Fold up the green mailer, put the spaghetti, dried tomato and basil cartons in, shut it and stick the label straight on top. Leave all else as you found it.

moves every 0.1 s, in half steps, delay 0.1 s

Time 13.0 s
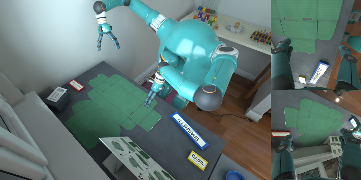C551 R455642457516587454592470475126t500425646i512574647m488574647e485599547 L530687386488598487566517573126t500575645i512426647m488426647e567608329

R483532471460480518500
R481534471461482520500
R478534470460486524500
R476536471462490528500
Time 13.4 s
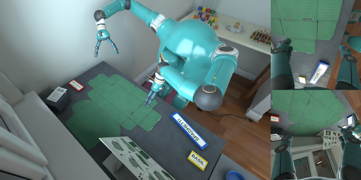C551 R451648450515573433597478498126t500425646i512574647m488574647e486606551 L530687386488598487566517573126t500575645i512426647m488426647e567608329

R475538474464492531500e506548513
R474542476465496535500e504546509
R471546480468502536500e504546509
R472548482473506538500e506548504
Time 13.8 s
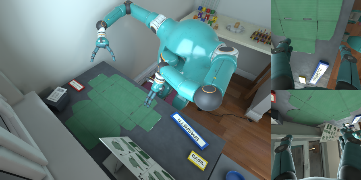C551 R446656444505554416600501507126t500425646i512574647m488574647e487616553 L530687386488598487566517573126t500575645i512426647m488426647e567608329

R471556484478508540500e505552502
R474560485483512540500e504550500
R476568486488516538500e502552495
R481580487495520533500e500558489
